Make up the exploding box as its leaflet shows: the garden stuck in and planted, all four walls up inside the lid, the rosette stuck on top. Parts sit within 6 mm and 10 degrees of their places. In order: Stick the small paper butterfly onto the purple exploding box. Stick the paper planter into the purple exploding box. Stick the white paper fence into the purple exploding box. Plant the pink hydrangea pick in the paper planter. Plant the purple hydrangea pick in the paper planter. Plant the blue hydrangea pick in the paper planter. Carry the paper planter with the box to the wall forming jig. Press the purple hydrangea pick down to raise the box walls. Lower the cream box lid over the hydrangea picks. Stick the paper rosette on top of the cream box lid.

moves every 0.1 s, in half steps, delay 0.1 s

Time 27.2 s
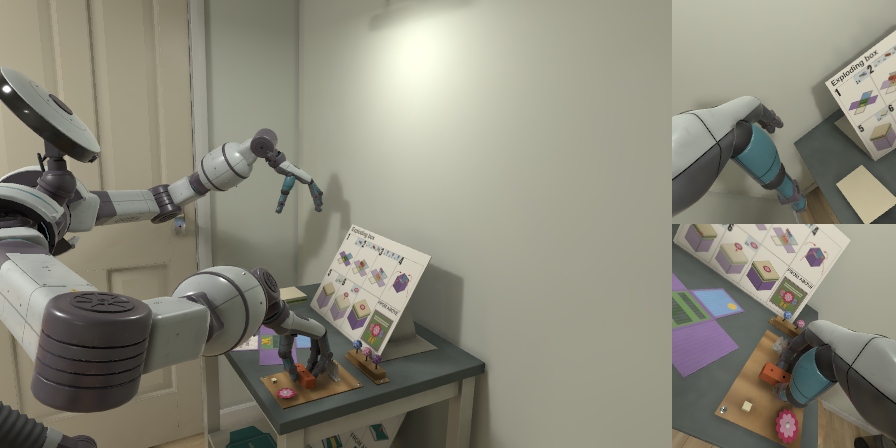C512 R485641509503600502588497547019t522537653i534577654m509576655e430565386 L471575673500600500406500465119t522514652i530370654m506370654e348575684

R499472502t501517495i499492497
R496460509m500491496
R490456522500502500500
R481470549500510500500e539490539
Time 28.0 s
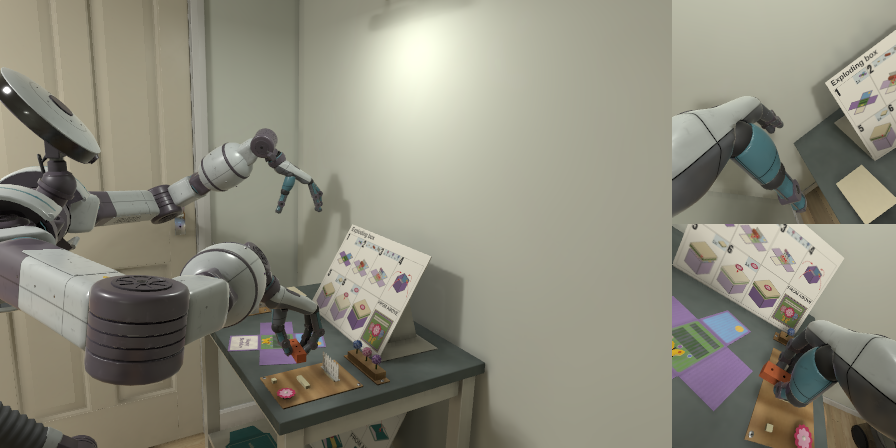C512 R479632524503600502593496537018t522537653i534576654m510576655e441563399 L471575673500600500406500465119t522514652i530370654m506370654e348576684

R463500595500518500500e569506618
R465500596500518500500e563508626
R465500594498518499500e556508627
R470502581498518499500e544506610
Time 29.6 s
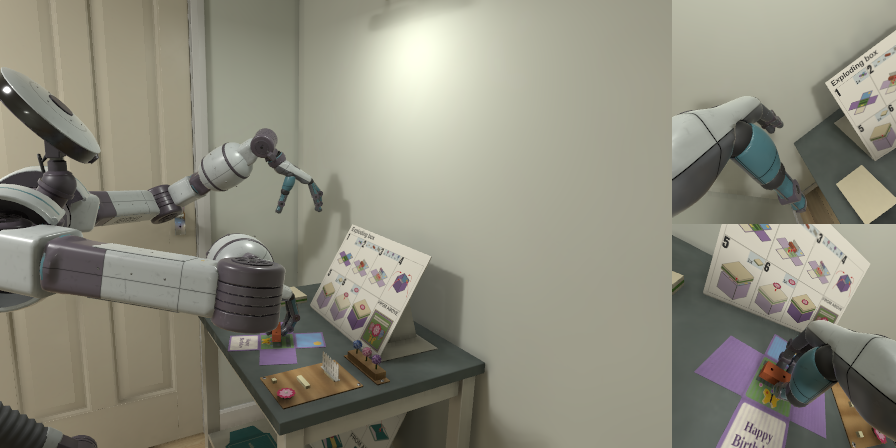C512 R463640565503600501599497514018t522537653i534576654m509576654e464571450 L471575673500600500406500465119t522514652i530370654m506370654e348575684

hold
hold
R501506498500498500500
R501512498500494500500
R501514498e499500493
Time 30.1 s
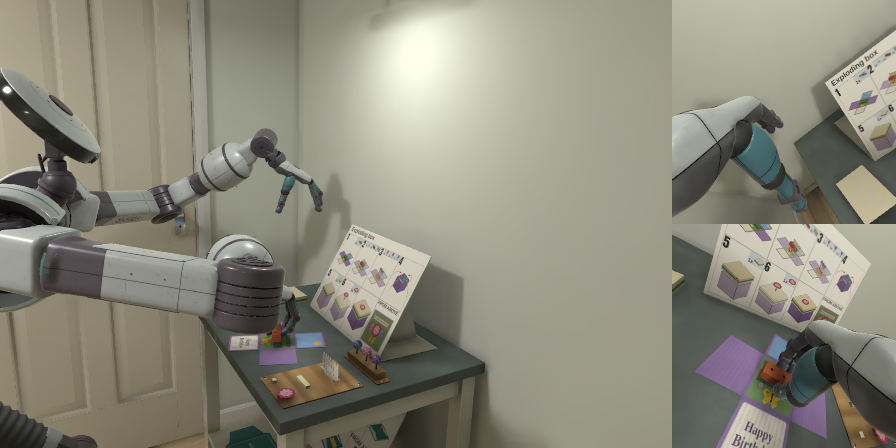C512 R463640565503600501599497514018t522537653i534576654m509575654e464572450 L471575673500600500406500465119t522514652i530370654m506370654e348575684

R500512500500498500500e500498500
R501510503
R502510501
R500508500
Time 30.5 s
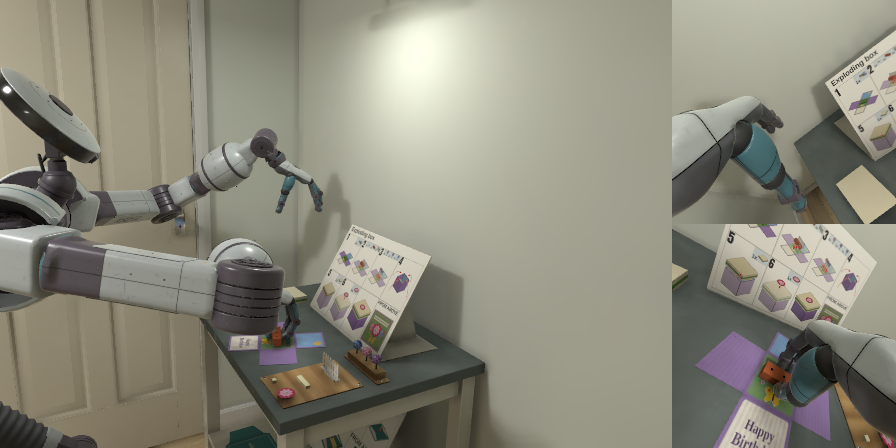C512 R464643565503600501599497517018t522537653i534576654m509575654e464572450 L471575673500600500406500465119t522514652i530370654m506370654e348575684

hold
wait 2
Rt500508498i499496499m499495498
R500502500t501500500i500499500m500499500
R500500500t500499500i500501500m500501500
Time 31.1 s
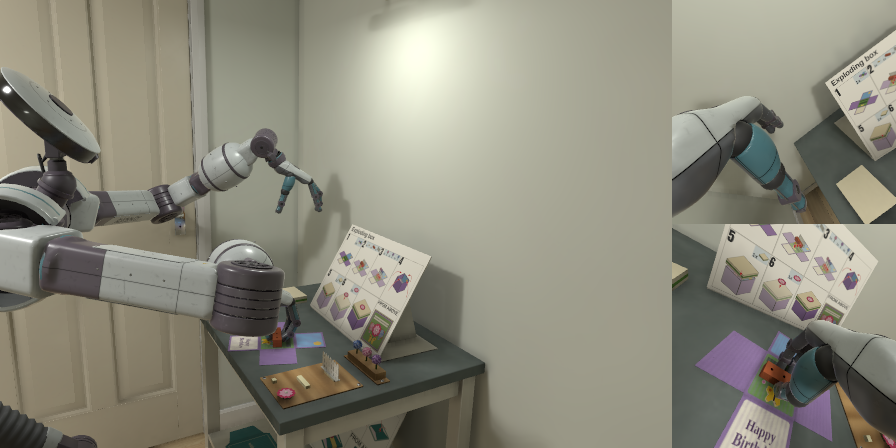C512 R464644565503600501599497517018t522537653i534577654m509576654e464573450 L471575673500600500406500465119t522514652i530370654m506370654e348575684

hold
R498500499t500500499i500501500m500501500
Rt500499500i500501500
Rt500495500i500505500m500505500
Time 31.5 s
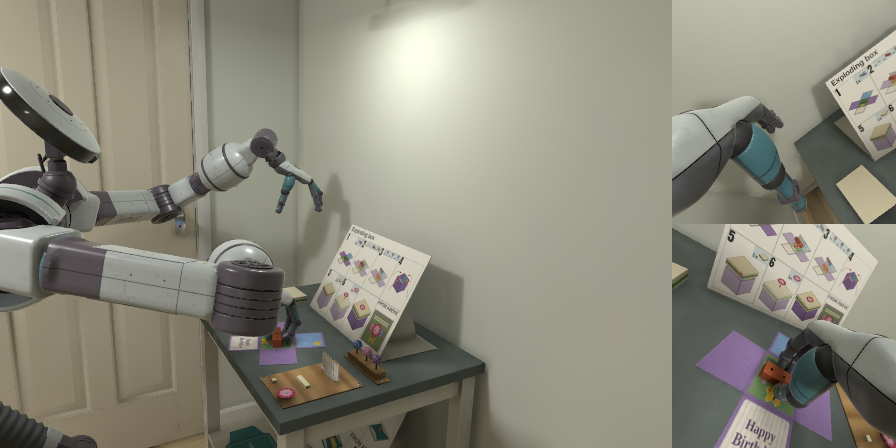C512 R463644565503600501599497517022t522535653i534578654m509578654e464573450 L471575673500600500406500465119t522514652i530370654m506370654e348575684

Rt499494500i500506500m500509499
Rt499494500m500507500
Rt499495500i500503500m500503500
R500490500
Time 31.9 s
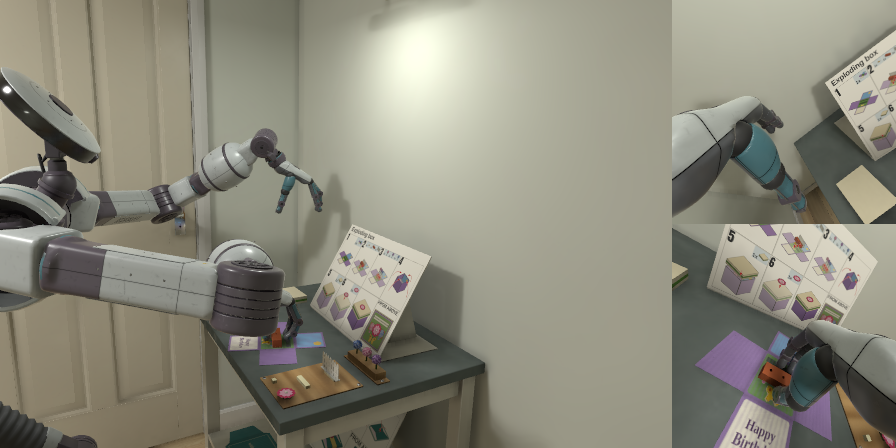C512 R463644565503600501599497516035t521529653i534584654m509586654e464573450 L471575673500600500406500465119t522514652i530370654m506370654e348575684

R500474500
R492468498t500502500
R474478494t500503500e502484501
R471496495
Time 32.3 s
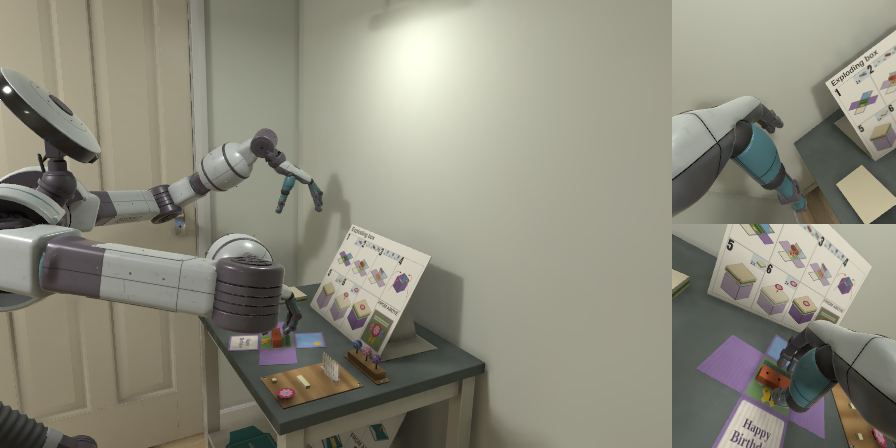C512 R462639565503600501599496516037t521528653i534585654m509585654e464571449 L472575673500600500406500465119t522514652i530370654m506370654e348575684

R481510498
R494514499t500501500
R500508500
hold
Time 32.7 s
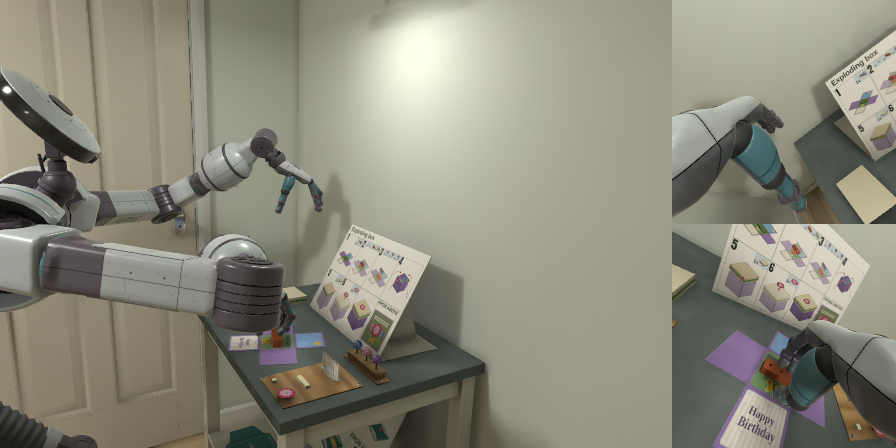C512 R459640564504600501599496516034t521530653i534585654m509585654e464571450 L471575673500600500406500465119t522514652i530370654m506370654e348575684

hold
Ri500501501m500501501
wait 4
Ri499501500
Rm499501501
hold
Ri500502500
R501496498i501500500m501500500
R501480498t500503500i501498500m500498500
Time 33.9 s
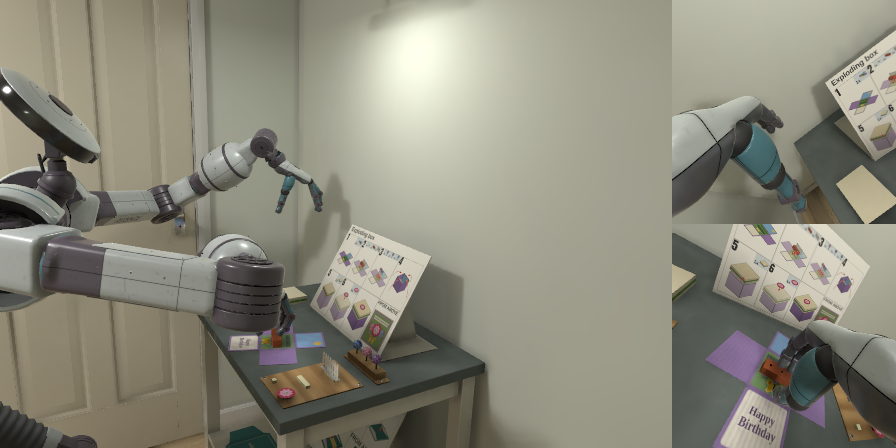C512 R458640564504600501599496517034t521530653i533585655m508585655e464571450 L471575673500600500406500465119t522514652i530370654m506370654e348575684

R504458495t501508498i500495499m500496498
R508440488t501513498i499493499m500493498e499464479
R519446474500496500500t500498500i500501500m500501500e492462461
R535468455500490500500t499498501i500500501m500500501e482474427
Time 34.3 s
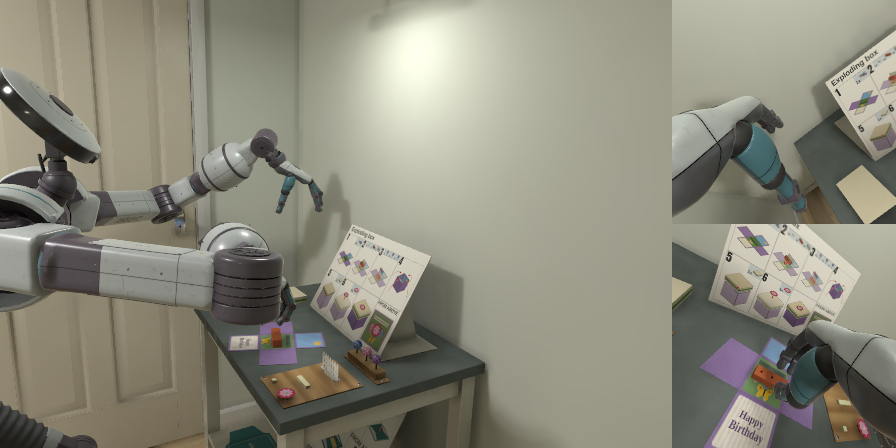C512 R460630562504600501598496517020t522540651i533580654m509580653e464567448 L472575673500600500406500465119t522514652i530370654m506370654e348575684

R551490436500486500500t499493502i501503501m500503502e471488399
R561496425500484500500i500501500m500501500e462492390
R563500421500486500500m500501500e456498390
R563500421500486500500e451494394
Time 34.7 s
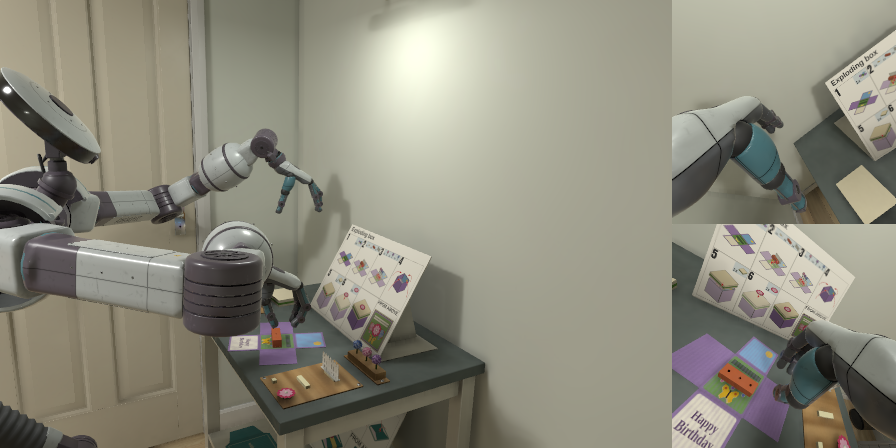C512 R472627548504600501596496527029t521533653i534583655m509583654e459563429 L472575673500600500406500465119t522514652i530370654m506370654e348576684

R563500421501486498500e448496401
R562500423503486499500e445498407
R562500423502484501500e445498416
R562500423500486500500e448500428
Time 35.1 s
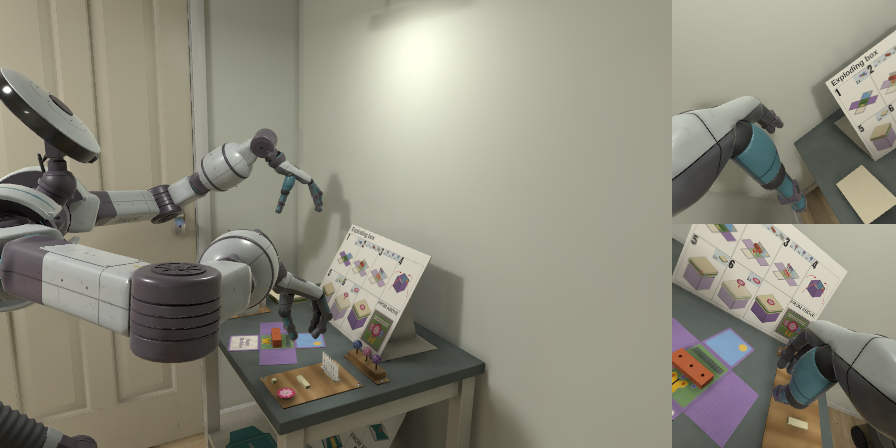C512 R484627533504600502593496536030t521532654i533583654m509583654e448562407 L471575673500600500406500465119t522514652i530370654m506370654e348575684

R555498433501488498500e454498440
R546498447501490498500
R529502463500494500500
R517500479500496500500
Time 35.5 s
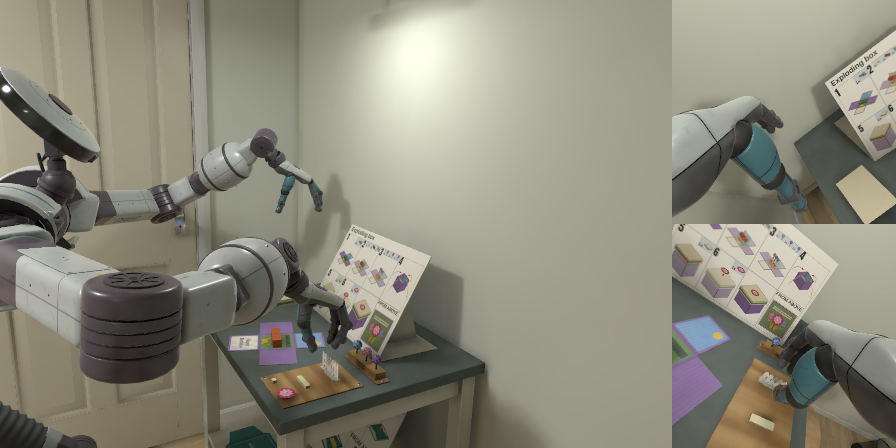C512 R496627518504600502589495546030t521532654i533583654m509583654e438561395 L471575673500600500406500465119t522514652i530370654m506370654e348575684

R509500491
R504500497
hold
hold
hold
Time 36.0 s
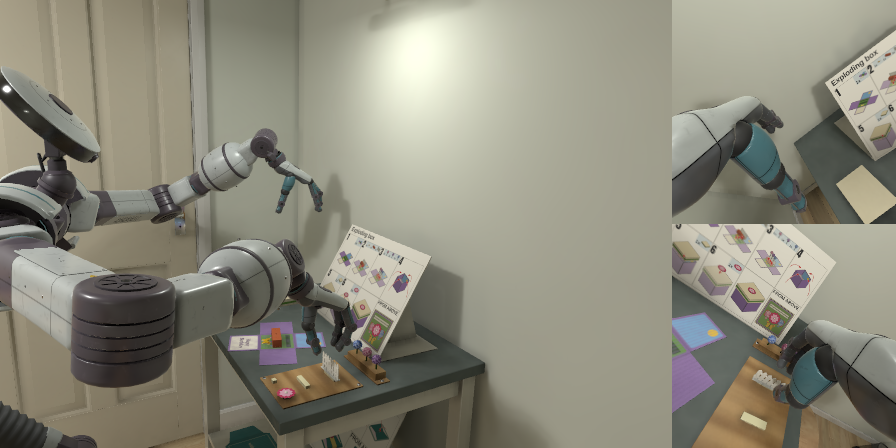C512 R498627516504600502588495547030t521532654i533583654m509583654e436561393 L471575673500600500406500465119t522514652i530370654m506370654e348575684

hold
R506512505t500503500i500497500m500497500
R514524509t500505499i500499500m500499500
R514530509t500503500
R510530507t500502500m500499500
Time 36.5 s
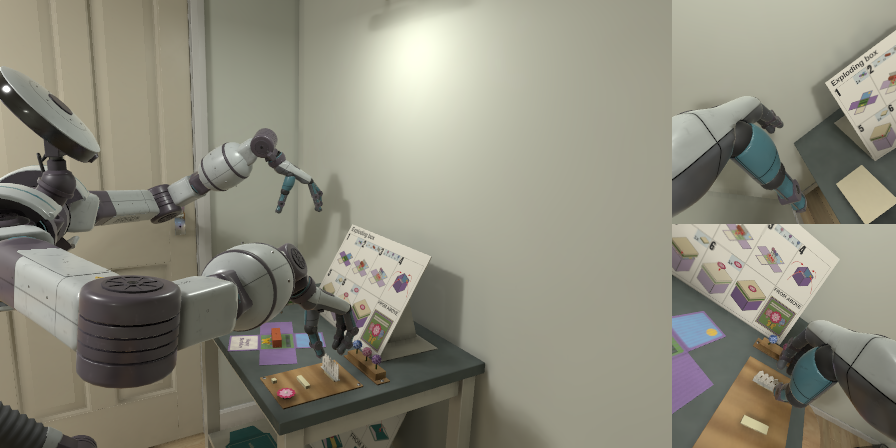C512 R500631517504600502588495547025t521536653i533581654m509582654e438562394 L471575673500600500406500465119t522514652i530370654m506370654e348575684

R505528503t500505499i500498500m500497499
R500524500t500499500i500499500m500499500e503504504
R498514499t500499500i500499500
hold
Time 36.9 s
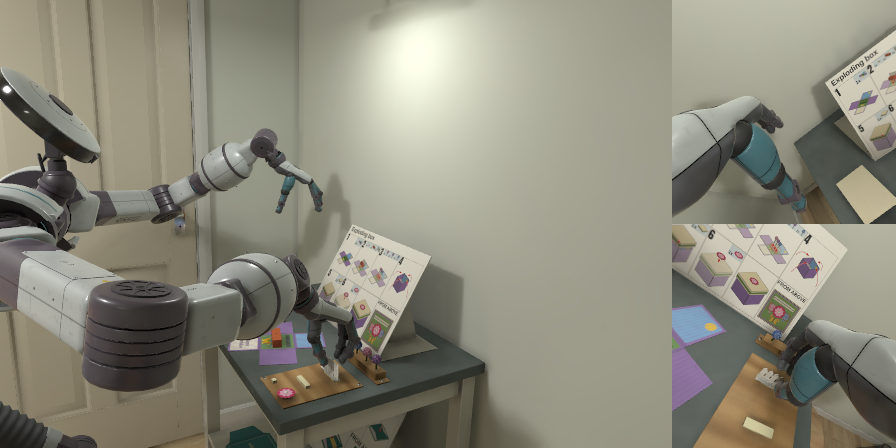C512 R501636518504600502588495547022t521538653i533580654m509580654e439564395 L471575673500600500406500465119t522514652i530370654m506370654e348575684

R500500500t500499500
hold
Rt500501500i500499500m500499500
Rt500504500i500496500m500495500
Ri500496500
Rt500504500i500496500m500495500
Rt500504500i500496500m500495500
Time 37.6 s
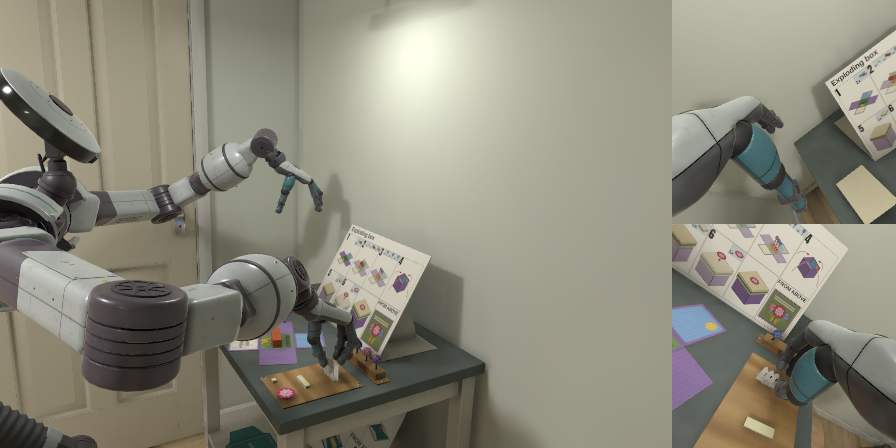C512 R501636518504600502588495547017t521539653i533577654m509577654e439564395 L472575673500600500406500465119t522514652i530370654m506370654e348575684

Rt500504500i500496500m500495500
Rt500504500i500495500m500495500
Rt500504500i500495500m500495500
Rt500504500i500495500m500495500
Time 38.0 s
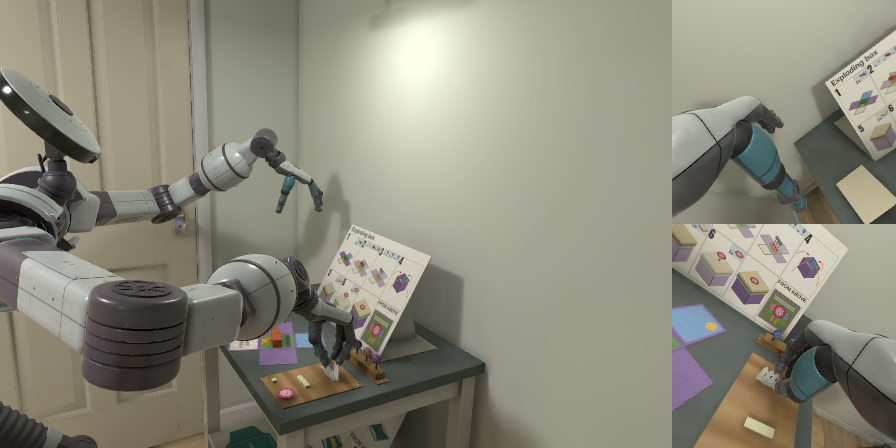C512 R501636518504600502588495547008t521544653i533573655m509571654e439564395 L471575673500600500406500465119t522514652i530370654m506370654e348575684

Rt500504500i500495500m500495500
Rt500499500i500495500
Rt500503499i500499499m500499499
Rt501508497i499498498m500498498
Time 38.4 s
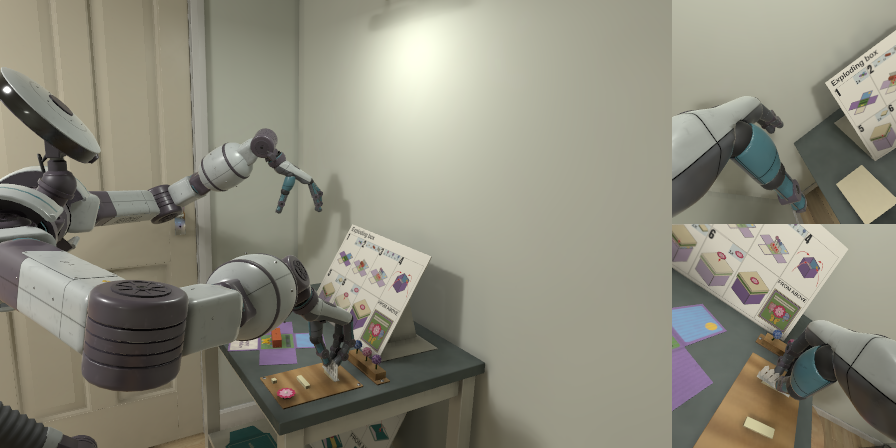C512 R501636518504600502588495547000t522546653i534567655m509566655e439564395 L471575673500600500406500465119t522514652i530370654m506370654e348575684

Rt501513496i499498498m500497497
R500498500i499496499m500496498
R500486500t501509497
R498472504i499495498m499495498
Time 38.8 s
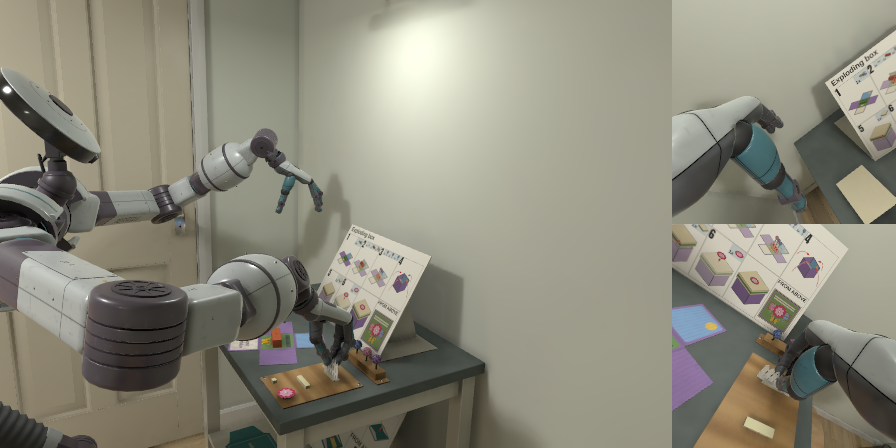C512 R501636518504600502588495547000t522549652i533568654m509566654e439564395 L472575673500600500406500465119t522514652i530370654m506370654e348575684

R490468515500504500500
R479470534500508500500
R464482560500514500500e537494547
R454494582500518500500e552496567
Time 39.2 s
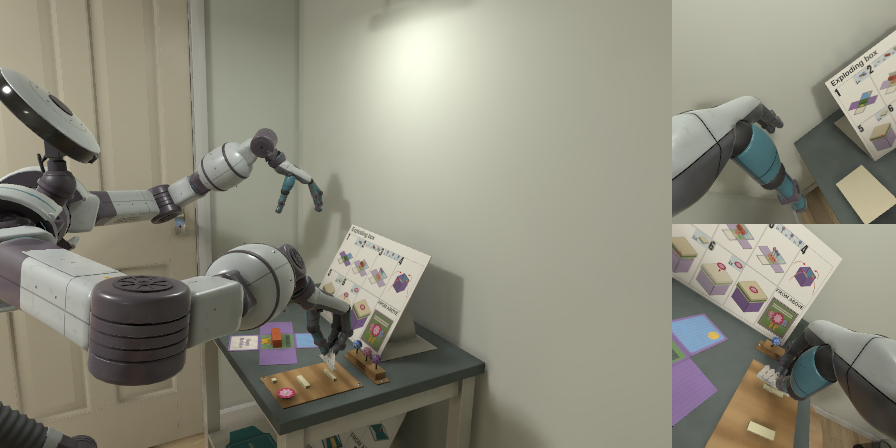C512 R499631520504600502589495545000t522548652i533567654m509566654e441563397 L471575673500600500406500465119t522514652i530370654m506370654e348575684

R447500590500520500500e557502583
R445500591500522500500e558502595
R445500591500522500500e557504603
R446502589498520499500e553508610
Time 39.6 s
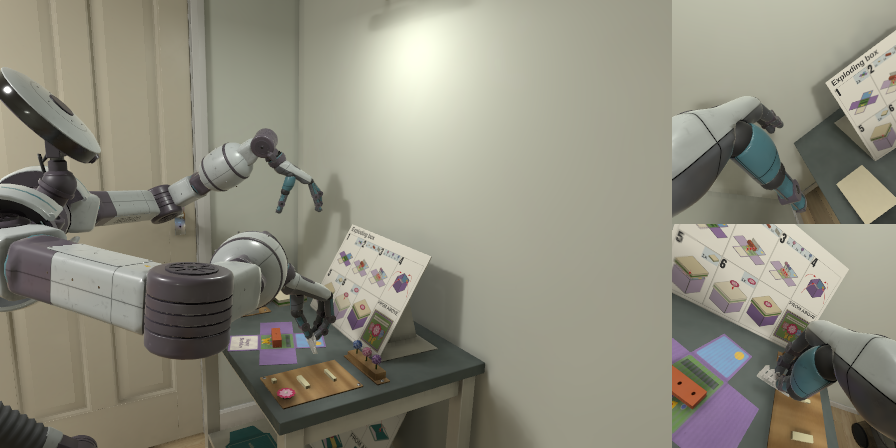C512 R487629540505600503595495530000t522549652i533567654m509566654e452563415 L472575673500600500406500465119t522514652i530370654m506370654e348575684

R451500583498520499500e546506611
R455502574500520500500e536508604
R464512560500512500500e525510586
R473524547e516514563
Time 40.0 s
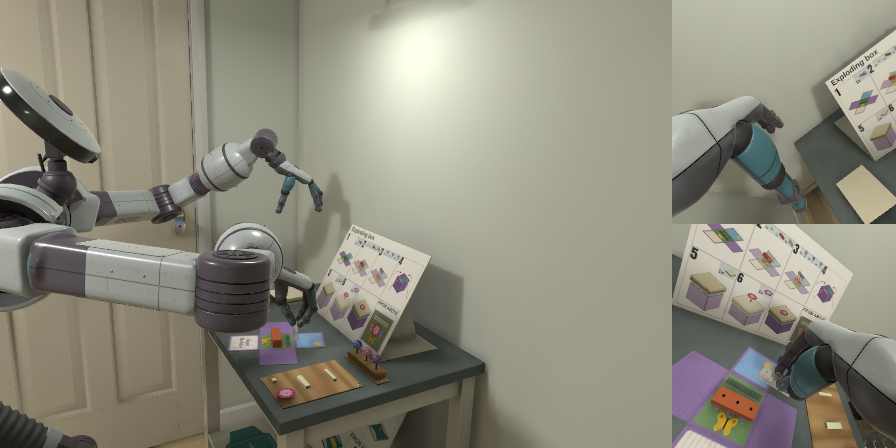C512 R476629558505600502599495515000t522549652i533567654m509566654e462565438 L472575673500600500406500465119t522514652i530370654m506370654e348575684

R480530532
R487528523500500500500
R492518512
hold
